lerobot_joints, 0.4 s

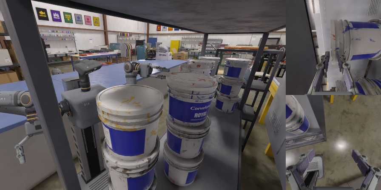R joints 31 121 135 109 -79 -136, 386 -332 1134, 43 -16 -89, -11 -99 12, 106. L joints 71 -14 121 -24 -101 -100, 546 218 1401, 98 17 -3, -3 0 -100, 23. Torso joints 632. Camera 922 -334 1557, -64 66 -39, 72 70 1
{"right_j1.pos": 30.9, "right_j2.pos": 120.8, "right_j3.pos": 134.9, "right_j4.pos": 109.3, "right_j5.pos": -78.6, "right_j6.pos": -136.0, "right_grip.pos": 100, "left_j1.pos": 70.9, "left_j2.pos": -14.0, "left_j3.pos": 121.2, "left_j4.pos": -23.8, "left_j5.pos": -101.2, "left_j6.pos": -99.5, "left_grip.pos": 22, "t1.pos": 632.2}

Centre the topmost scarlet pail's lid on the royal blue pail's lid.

{"right_j1.pos": 30.8, "right_j2.pos": 121.2, "right_j3.pos": 134.8, "right_j4.pos": 109.5, "right_j5.pos": -78.3, "right_j6.pos": -136.1, "right_grip.pos": 100, "left_j1.pos": 74.7, "left_j2.pos": -12.7, "left_j3.pos": 117.1, "left_j4.pos": -22.9, "left_j5.pos": -101.5, "left_j6.pos": -98.1, "left_grip.pos": 22, "t1.pos": 632.1}
